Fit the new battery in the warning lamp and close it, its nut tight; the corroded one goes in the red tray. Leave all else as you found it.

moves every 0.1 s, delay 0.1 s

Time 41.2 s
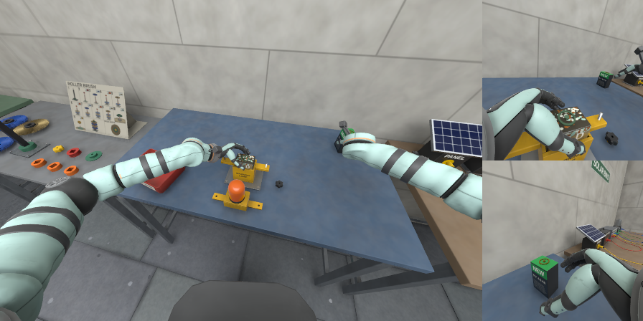C547 R607603376497568573599490513067t513499605i518579605m504579605e616565275 L501608353578560481476500403066t513500604i518422605m503422605e403576293

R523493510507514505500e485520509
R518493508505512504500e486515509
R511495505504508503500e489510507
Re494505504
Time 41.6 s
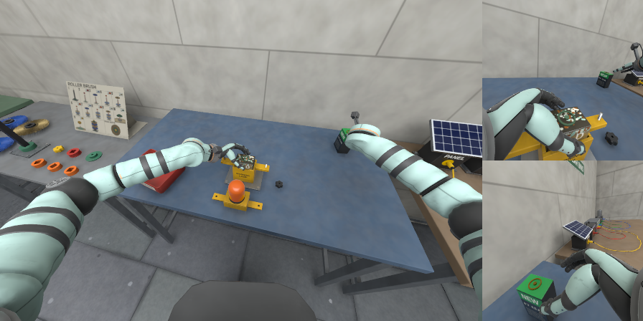C547 R617600381507562578600498493067t513499605i518579605m504579605e611573278 L501608353578560481476500403066t513500604i518422605m503422605e403576293

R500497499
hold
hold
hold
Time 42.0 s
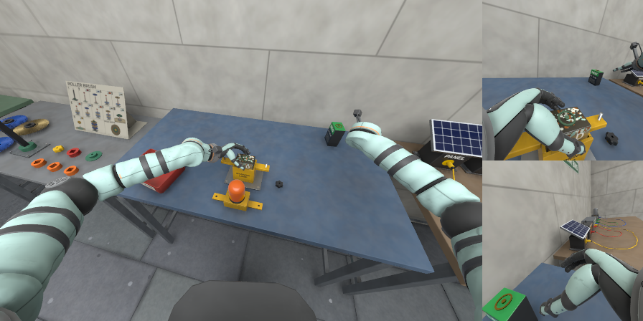C547 R619600382509560579599500488067t513499605i518579605m504579605e610574278 L501608353578560481476500403066t513500604i518422605m503422605e403576293

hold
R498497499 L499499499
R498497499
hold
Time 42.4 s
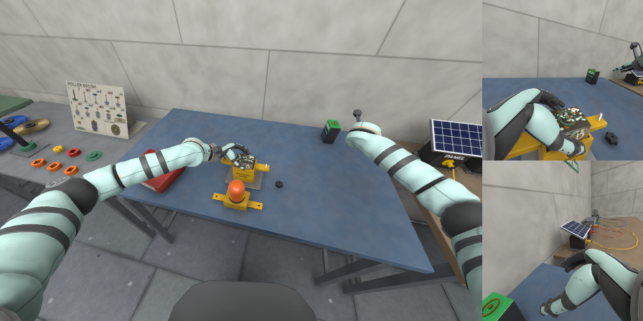C547 R619600382509560579599500488067t513499605i518579605m504579605e610574278 L501608353578560481476500403066t513500604i518422605m503422605e403576293

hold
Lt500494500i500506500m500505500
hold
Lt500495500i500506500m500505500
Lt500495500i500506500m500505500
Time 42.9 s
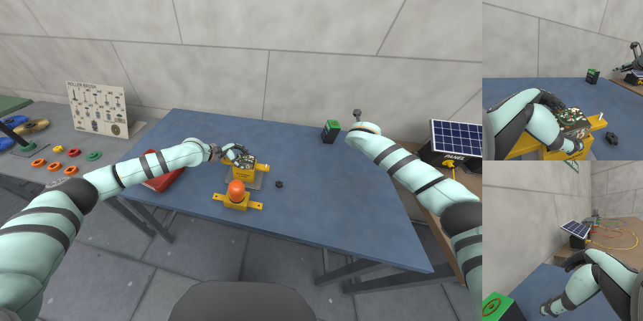C547 R619599382509560580599500488067t513499605i518579605m504579605e610574278 L500608353578560481476500403056t513496604i518427605m503426605e403576293

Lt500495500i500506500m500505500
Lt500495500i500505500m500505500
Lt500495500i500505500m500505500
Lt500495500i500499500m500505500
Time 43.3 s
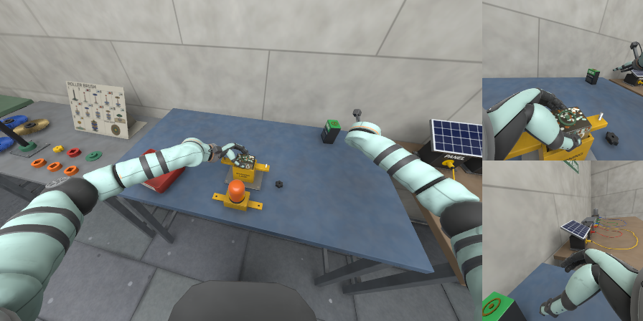C547 R619599382509560579599500488067t513499605i518579605m504579605e610574278 L500608353578560481476500403046t513490604i518432605m503432605e403576293

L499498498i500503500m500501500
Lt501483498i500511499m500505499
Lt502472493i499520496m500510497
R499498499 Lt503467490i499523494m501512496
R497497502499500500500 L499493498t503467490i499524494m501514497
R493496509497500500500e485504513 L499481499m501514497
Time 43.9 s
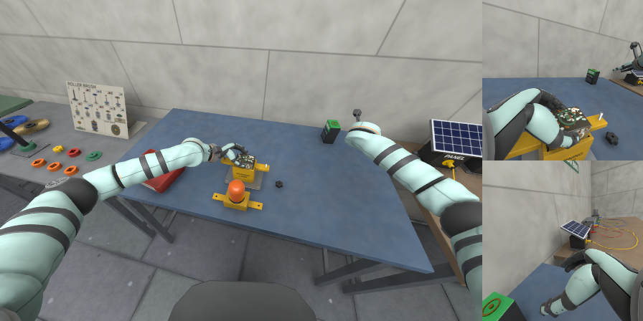C547 R619599383509560579599500488067t513499605i518579605m504579605e610574278 L500608353578560481476500403041t512487604i517434605m503433605e403576293

R489495518495500500500e473505522 L500469499i500524494
R485493525494500501500e464498531 L499460498t505466489
R483493529492500501500e458487535 L498457498
R482493529492500501500 L498457498
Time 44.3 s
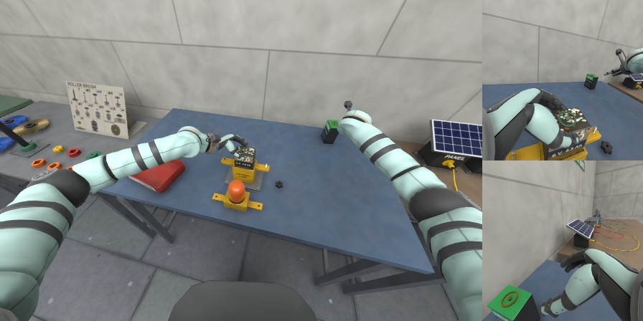C547 R614598392508567574599500488067t513499605i518579605m504579605e600574286 L500595353578560481476500403041t511488605i518435605m504434606e402570294

R484493524493500501500 L491460499501497500500
R489494516495500500500 L477466499501493500500
R493494508 L463477498500489499500
R496494501499500500500 L453491498500485499500t507466489m500513496
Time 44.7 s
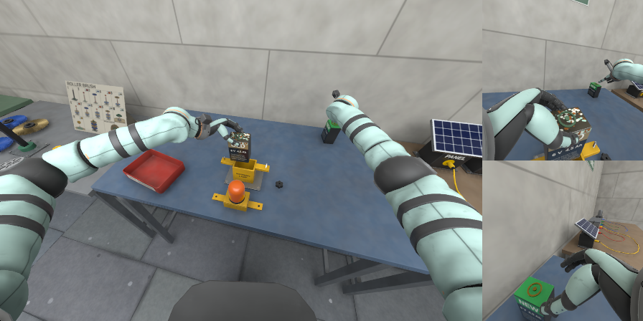C547 R608597402508574567599500488067t513499605i518579605m504579605e581564299 L493581353579560487484500401041t510488605i518435605m504434606e396560293

R498497497500500500500 L448500499500484500500
L446503499500483500500
R500498496 L447504500500483500500
L447504500500483500500
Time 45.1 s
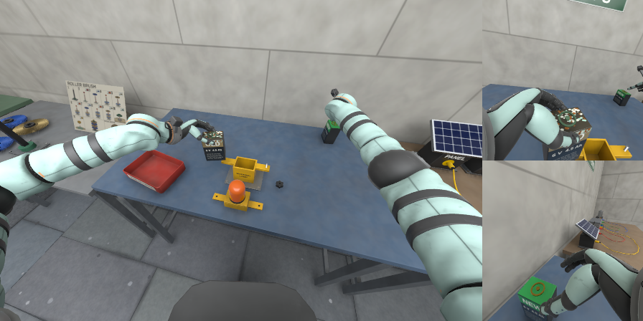C547 R608597403508574567599500488067t513499605i518579605m504579605e578562301 L470581354580560508510500400041t512488605i518435605m503434606e383558281

L447504500500483500500
L447504499500483501500
L447504499500483501500
L447504500500482500500
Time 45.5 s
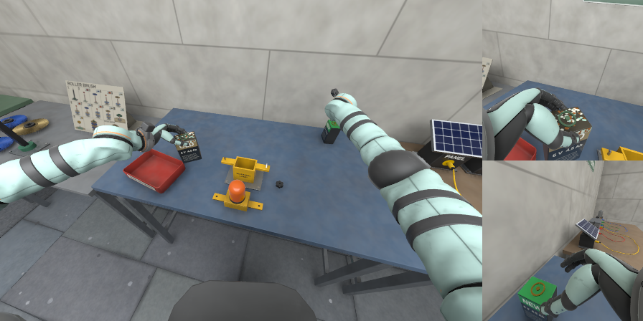C547 R608597403508574567599500488067t513499605i518579605m504579605e578562301 L447584355575560528535500406041t512488605i518435605m503434606e373557267

L447504500500482500500
L448503500500483500500
L449505500500483500500e493494482
L450508500500483501500e495498485
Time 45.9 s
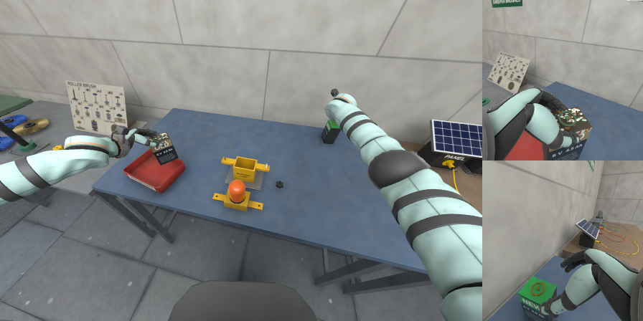C547 R608597403508574567599500488067t513499605i518579605m504579605e578562301 L423587356565560547558499419041t512488605i518435605m503434606e368554255

L459514500500486501500t507465489e498506491
L474523499500491501500e500517495
L487530499500495500500e503524501
L496532499e504527501
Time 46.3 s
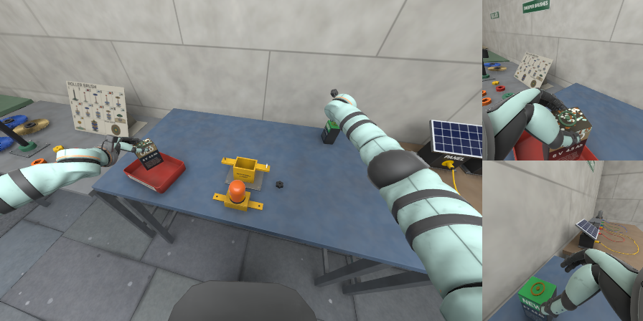C547 R608597403508574567599500488067t513499605i518579605m504579605e578562302 L407596357556560557571500430041t513488605i518435605m503434605e367556250

L500529498e505526501
L501524498e505522502
L501515498e504515502
L501504498e502505502
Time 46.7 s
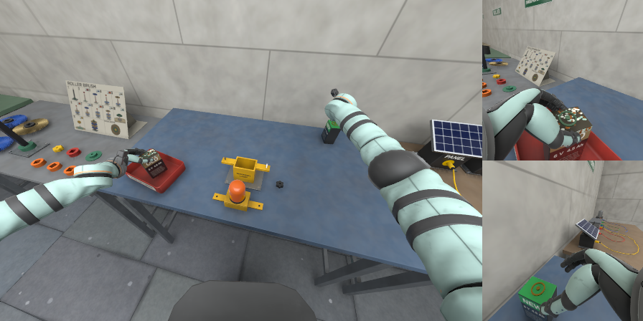C547 R608597403508574567599500488067t513499605i518579605m504579605e579562301 L407609357556560558572499431041t514488605i518435605m503434605e368566250

L501498497e501501502
Le501501502
hold
hold
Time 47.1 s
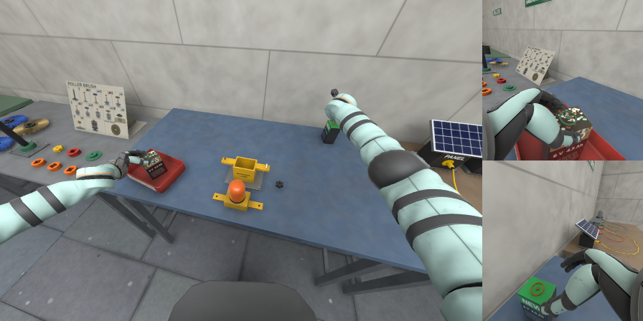C547 R608597403508574567599500488067t513499605i518579605m504579605e578562301 L407610357555560558572500431041t514488605i518435605m504434605e369568250

hold
hold
R501499495 Lt503465489
hold
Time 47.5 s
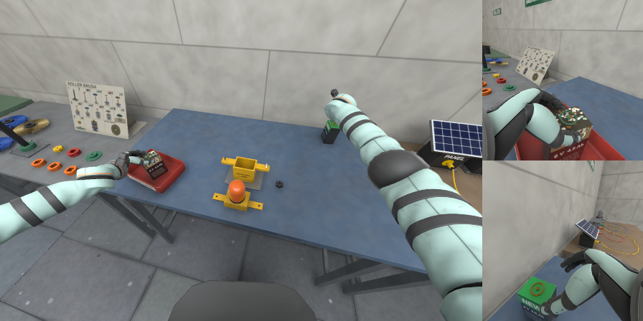C547 R608597403508574567599500488067t513499605i518579605m504579605e578562302 L407610357556560558572500431041t515488605i518435605m504435605e369568250

R501498496
hold
R501498497
L500497498t502465489m500511497
hold
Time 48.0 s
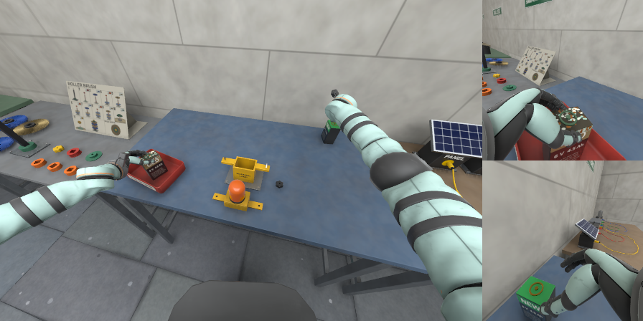C547 R608597402508574567599500488067t513499605i518579605m504579605e580563301 L407610357556560558572500431041t515488605i518435605m504435605e369568250

hold
hold
L501497499
R500500496503500500500 L501498499t501480496i499513498m500507499
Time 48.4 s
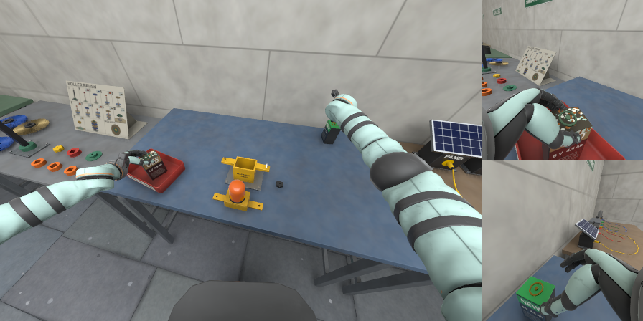C547 R608597402508574567599500488067t513499605i518579605m504579605e580563301 L406610357555560558572500431041t513488605i518435605m503434605e369568250

R500503493508500499500 Lt500498500i500501500m500501500
R500505491511500498500 Lt500501500i500499500m500499500
R499506492512500499500 L500498499t500501500i500498500m500498500
R499504493510500499500 L497494496t500501500i500498500m500498500
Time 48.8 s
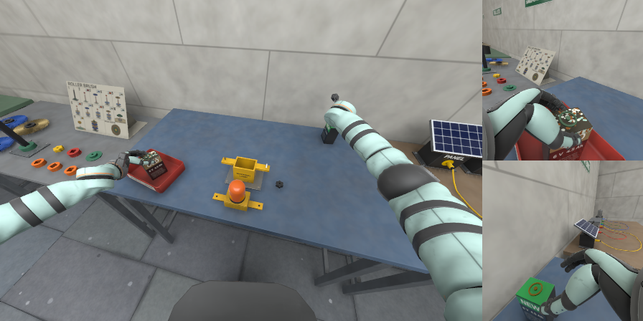C547 R608598401509567574599499488067t513499605i518579605m504579605e586569297 L406610357556560558572500431044t513491605i518434605m503434606e368568250

R499501496 L491486490t501501500i500497500m500497500
L491478483500501500500t500506499i500493500m500493500
L499474476500505500500t500511499i500488500m500488500
L515478474500510500500t500511500i500487500m500487500
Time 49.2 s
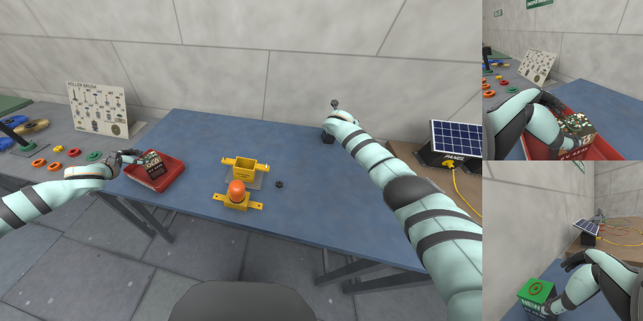C547 R607600400510560579599500488067t513499605i518579605m504579605e589573294 L404605353556560557572500430051t513493605i518430605m503430606e366561246

L535489479500514500500t500507500i500493500m500492500
L548499483500516499500t500502500m500497499
R501499499 L553502484500517499500e503508511
L552501484501517499500e503508512
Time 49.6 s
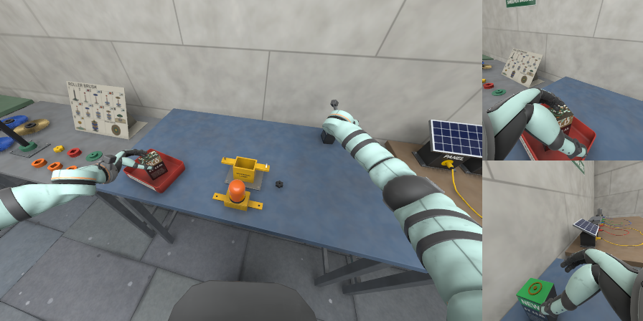C547 R607600400510560579599500488067t513499605i518579605m504579605e589573294 L417600344566560546558500418073t513504604i518418606m503418605e365555244

L552500484501517499500t500499500e505509516
L553501484500517499500
L553501484500518499500
L552501484500518499500
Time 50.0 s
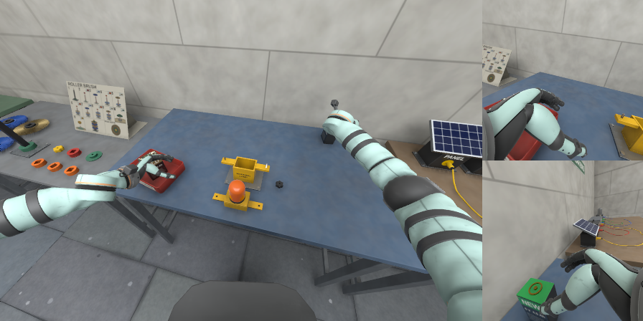C547 R607600400510560579599500488067t513499605i518579605m504579605e589573294 L441601337576559528535500406072t513503604i518418606m503418605e367560250

L552501484500517499500
L552501485500516499500
L549501485500516500500
L542500487500514500500
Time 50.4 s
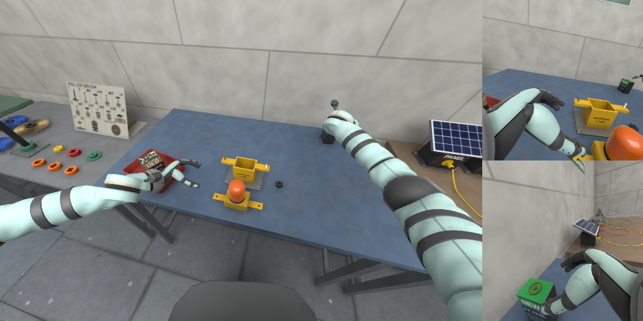C547 R607600400510560579599500488067t513499605i518579605m504579605e589573294 L464602330581557508510500401072t513503604i518418606m503418605e371566260

L531500490500510499500
L519500493500506500500e508501514
L508499496500503500500
hold
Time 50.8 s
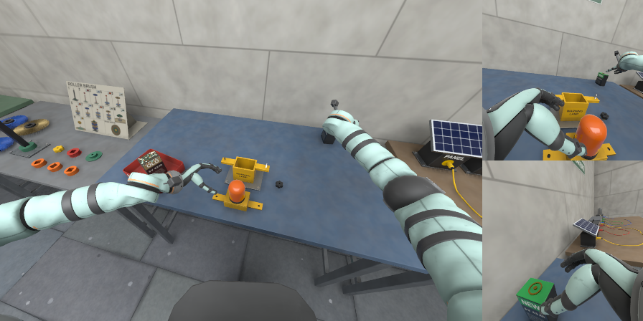C547 R607600400510560579599500488067t513499605i518579605m504579605e589573294 L478603326582557496495500400072t513503604i518418606m503418605e376569269

hold
hold
hold
R500498500
R501498500
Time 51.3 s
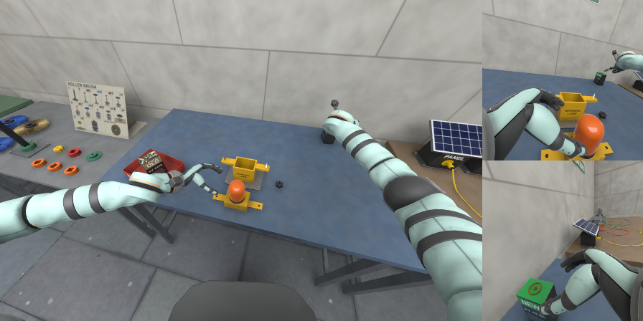C547 R607600400510560579599500488067t513499605i518579605m504579605e589573294 L478603325582557495494500400072t513503604i518418606m503418605e377568269

hold
R500498499
L500498499
hold
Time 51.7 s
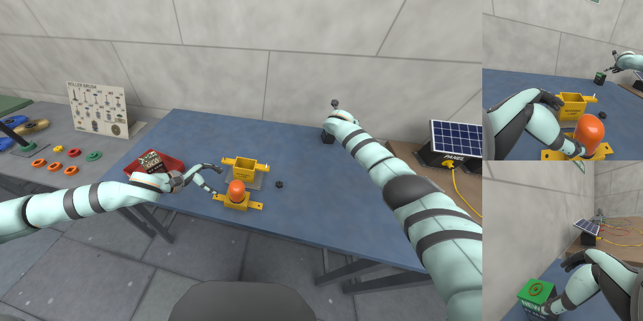C547 R608600400510560579599500488067t513499605i518579605m504579605e589573294 L478603325582557495494500400072t513503604i518418606m503418605e377568269

R501499497 L501499499
R505499494500501500500 L503499499500501500500 B501500503
R510498490500502500500 L506498498 B502500507
R513498487500502500500 L509498497500502500500 B503501511
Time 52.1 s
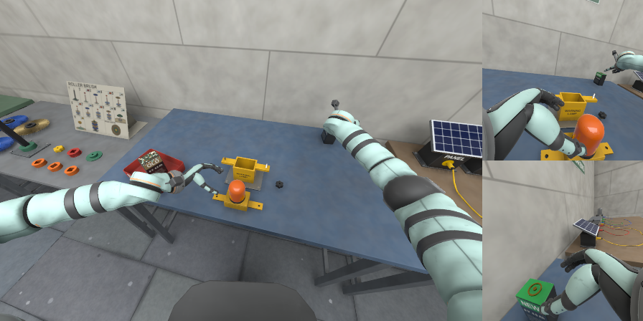C547 R609600399510560579599500487067t513499605i518579605m504579605e589573294 L479603326582557494493500400072t513503604i518418606m503418605e377568270

R517499484500503500500 L511499496500503500500 B504501514
R520499481500504500500 L512499496501503500500 B505501516
R522498478500504500500 L514499496501504500500 B506501518
R524498476500504500500e521503483 L516498495500504500500 B507501520
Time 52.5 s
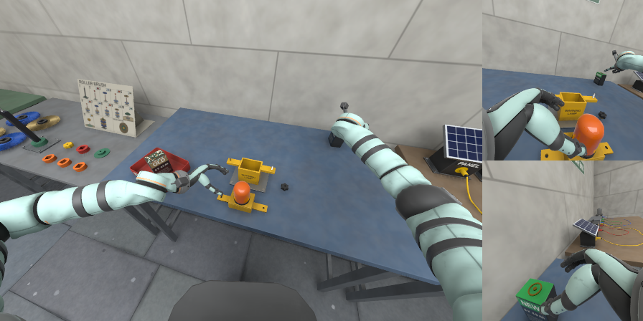C547 R616600393514560579599500483067t513499605i518579605m504579605e596576289 L483603324582557492490500401072t513503604i518418606m503418605e379570272

R525498475500504500500e522502482 L516498494500504500500 B507501521
R525498474500504500500e520503481 L516499493500504500500 B506501521
R523498474500504500500e518502481 L515499493500504500500 B506501520
R521497474500504500500 L515498493500504500500 B506501519
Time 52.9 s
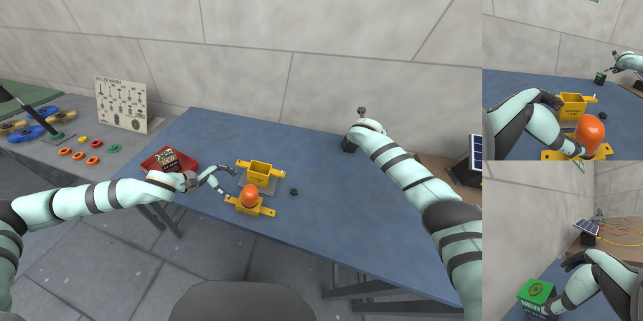C547 R627600382518560578597500477067t513499605i518579605m504579605e606577279 L490603322581557487483500401072t513503604i518418606m503418605e383572276

R519498477500504500500 L513498494500504500500 B506501518
R516499481500503500500 L510498495500503500500 B505501516
R512499485500502500500 L508499496500502500500 B504501512
R509498488500502500500 L506499496500502500500 B503501509
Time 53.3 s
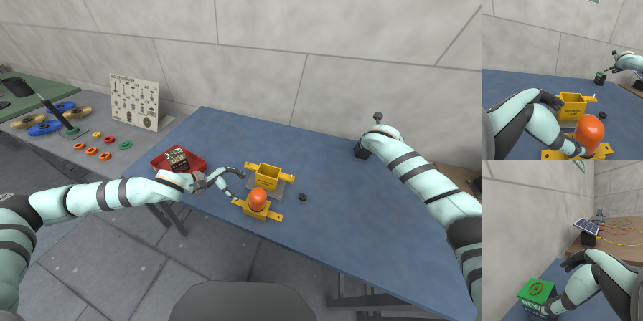C547 R636600372522560577596500472067t513499605i518579605m504579605e613578272 L496603320580557482478500402072t513503604i518418606m503418605e386573280

R505497491 L503498497 B502500506
L501498498
hold
L500499499
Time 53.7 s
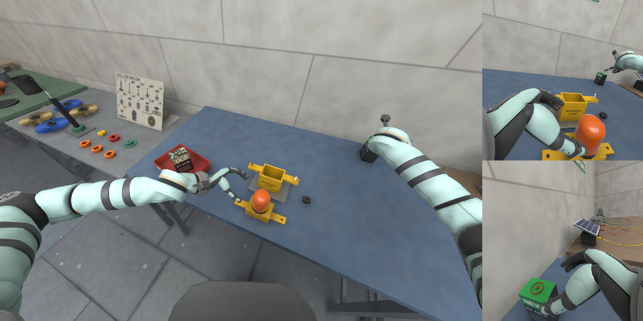C547 R639599369524560576595500470067t513499605i518579605m504579605e615578269 L498602319579557480476500403072t513503604i518418606m503418605e388573281

hold
hold
R499499500
R502503505e493504507
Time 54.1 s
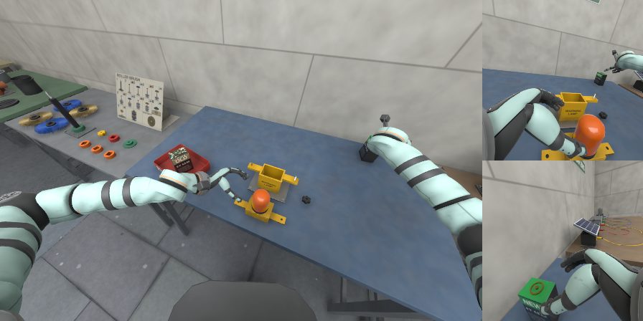C547 R639600369524560576595500470067t513499605i518579605m504579605e615578269 L498603319579557480476500403072t513503604i518418606m503418605e388573282

R504507511e487508512
R505511515e481510516
R506514518e478508520
R505514518e478504521
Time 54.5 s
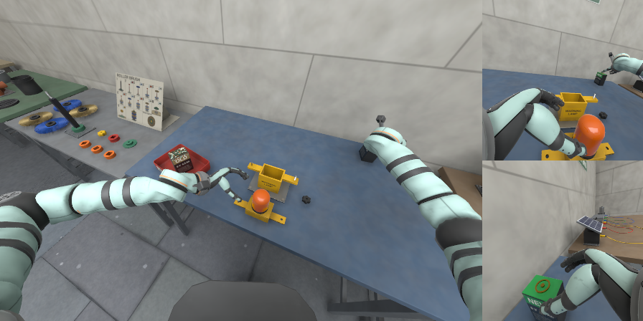C547 R641604375523561576596500470067t513499605i518579605m504579605e610581274 L498603319579557481476500403072t513503604i518418606m503418605e388573282

R505512516
R504509512
R503506509
R501502504
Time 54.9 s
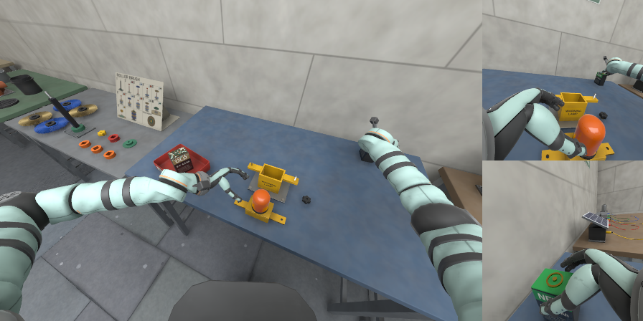C547 R643610382524560576596500470067t513499605i518579605m504579605e602581281 L498603319579557480476500403072t513503604i518418606m503418605e388573281

hold
hold
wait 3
R499497499
hold
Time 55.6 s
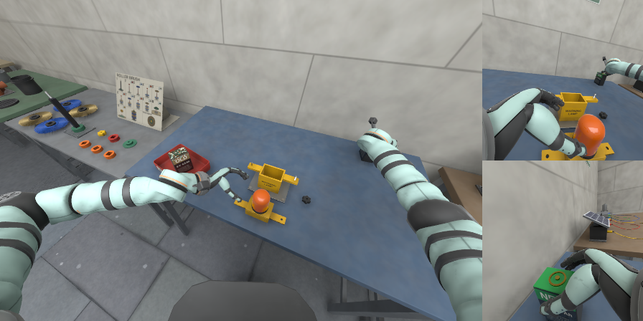C547 R644611383524560576595500470067t513499605i518579605m504579605e601580283 L498603319579557480476500403072t513503604i518418606m503418605e388573281

hold
R499498498
hold
Rt500502500i500497500m500497500
Rt500504500i500495500m500495500
Rt500504500i500495500m500495500
Rt500504500i500495500m500495500
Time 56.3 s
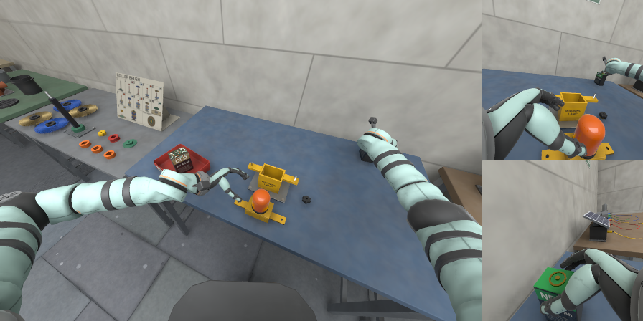C547 R643611383524560576596500470062t513501605i518576605m504576605e601580283 L498603319579557480476500403072t513503604i518418606m503418605e388573282

Rt500504500i500495500m500495500
Rt500504500i500495500m500495500
Rt500504500i500495500m500495500
Rt500504500i500495500m500495500
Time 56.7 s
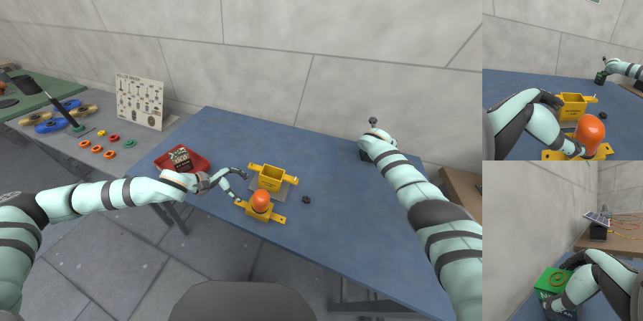C547 R643611383524560576595500470052t513506605i518570605m504570605e601580283 L498603319579557480476500403072t513503604i518418606m503418605e388573282

Rt500504500i500500499m499500500
Rt500504500i500501500m500501500
Rt500504500
Rt500504500
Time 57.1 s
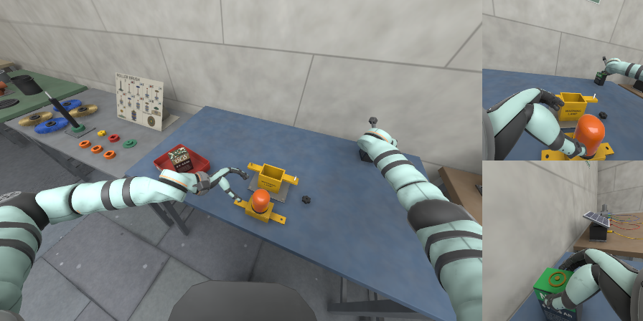C547 R643611383524560576596500470046t513510605i518569605m503569605e600580283 L498603319579557480476500403072t513503604i518418606m503418605e388573282

Rt500500499
Rt501512498i500491499m500495499
Rt502524495i499482498m500490498
Rt503533490i499478495m500487497
R499495498
